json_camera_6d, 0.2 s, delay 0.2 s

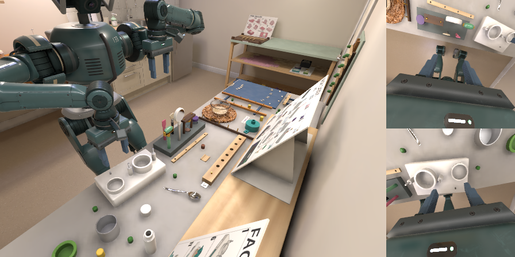R -243 85 626, -4 81 59, -56 47 -68, 63. L -127 -216 767, -3 81 58, -58 46 -67, 60. Base. Camera 605, 4 -81 -59
{"right": {"position": [-0.243, 0.085, 0.626], "rotation": [0.824, 0.359, -0.438, -0.565, 0.467, -0.681], "gripper": 0.063}, "left": {"position": [-0.127, -0.216, 0.767], "rotation": [0.817, 0.354, -0.455, -0.576, 0.462, -0.674], "gripper": 0.060}, "base": [0.000, 0.000, 0.000]}

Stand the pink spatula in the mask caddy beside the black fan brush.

{"done": true}
